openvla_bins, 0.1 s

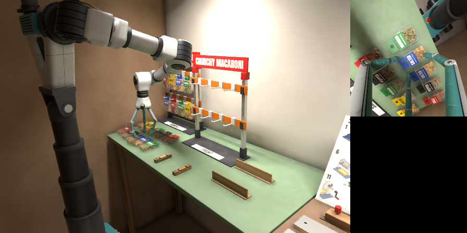R -165 91 1376, 2 96 29, -91 -11 40, 75, tips 0 -38 199, 49 28 203, -33 19 199. Base. Camera 572, -6 -95 -32

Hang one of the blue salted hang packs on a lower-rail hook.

128 128 128 128 128 128 120 128 128 128 130 130 128 128 128 128 128 128 128
